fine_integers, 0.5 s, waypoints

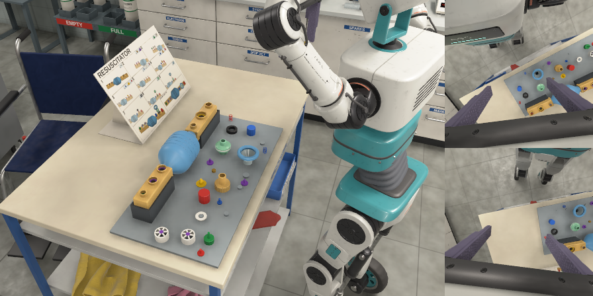R 429 -109 382, 0 0 -100, 0 100 0, 128. L 282 125 427, 0 0 -100, 0 100 0, 128. Base. Camera -309 1112 984, 51 -57 -64, -75 -66 -1
42939,-10911,38225,-19,-31380,3,12800,28182,12452,42719,8,-31383,33,12800,0,0,0

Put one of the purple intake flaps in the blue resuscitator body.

42585,-11095,38344,-19,-31431,-22,12800,27899,12337,42809,5,-31417,17,12800,1444,109,276
